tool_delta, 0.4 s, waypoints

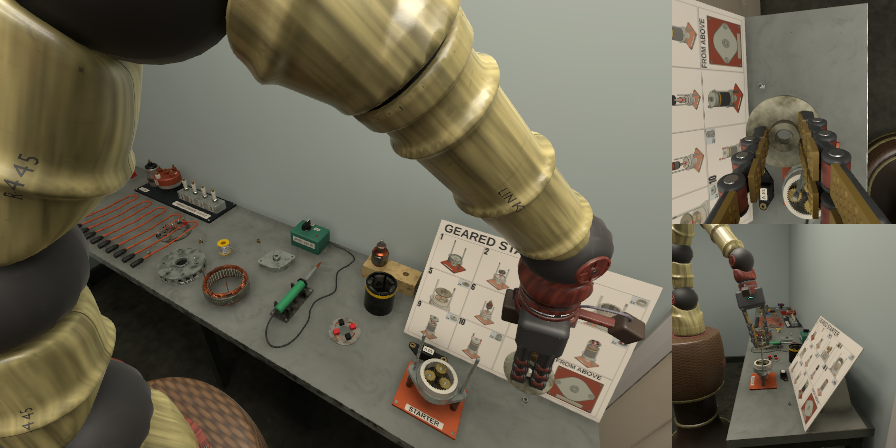R 320 480 280, 28 96 7, -47 20 -86, 27. Base. Camera 710, 1 60 80, 100 -2 0

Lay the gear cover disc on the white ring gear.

R404499477481479500490 B500500500
